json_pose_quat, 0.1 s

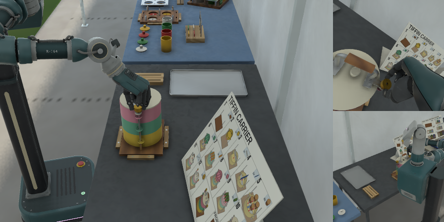R 384 -534 199, 0 0 -100, 91 -40 0, 12, tips 10 27 125, 18 63 125, 6 45 69, -10 42 61, -21 41 56. Base. Camera 250 -1507 867, 18 80 -58, 97 -23 -1
{"arm": {"position": [0.384, -0.534, 0.199], "rotation": [0.002, -0.838, -0.546, 0.001], "gripper": 0.012, "thumb": [0.010, 0.027, 0.125], "index": [0.018, 0.063, 0.125], "middle": [0.006, 0.045, 0.069], "ring": [-0.010, 0.042, 0.061], "little": [-0.021, 0.041, 0.056]}, "base": [0.000, 0.000, 0.000]}

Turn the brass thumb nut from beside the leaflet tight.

{"arm": {"position": [0.383, -0.534, 0.199], "gripper": 0.000, "thumb": [0.015, 0.027, 0.124], "index": [0.015, 0.065, 0.125], "little": [-0.022, 0.041, 0.055]}}
